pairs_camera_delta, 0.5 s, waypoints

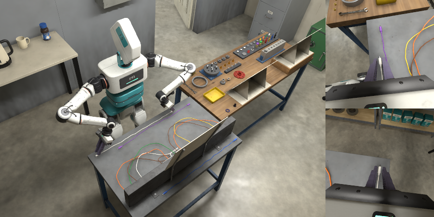R -457 305 1964, -42 81 41, -63 -59 51, 19. L 76 2 2274, 35 37 86, 63 59 -51, 19. Base. Camera 1716, 4 -67 -74

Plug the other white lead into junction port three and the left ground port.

R: position x=+1 y=+16 z=+18 rotation rx=+0.0 ry=+0.1 rz=+0.0 | L: position x=-1 y=+16 z=+18 rotation rx=-0.1 ry=-0.1 rz=+0.0 | base forward=+0 left=+0 turn_left=+0.0
